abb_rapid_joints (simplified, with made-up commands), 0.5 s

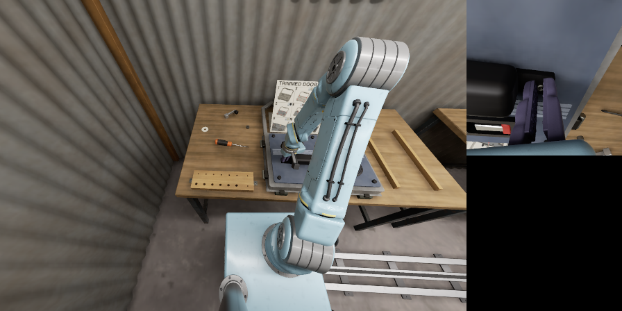R joints 14 35 5 130 -14 19 -24, 440 -69 95, 0 0 -100, -31 95 0, 8. Torso joints 564. Base. Head 0 55. Camera 11 185 740, 57 0 -82, 0 -100 0
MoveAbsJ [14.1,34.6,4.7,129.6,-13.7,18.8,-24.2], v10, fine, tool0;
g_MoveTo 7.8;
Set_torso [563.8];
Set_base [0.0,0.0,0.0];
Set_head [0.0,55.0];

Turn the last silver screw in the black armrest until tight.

MoveAbsJ [1.9,35.4,-10.2,128.6,14.2,20.0,16.9], v150, fine, tool0;
g_MoveTo 0.0;
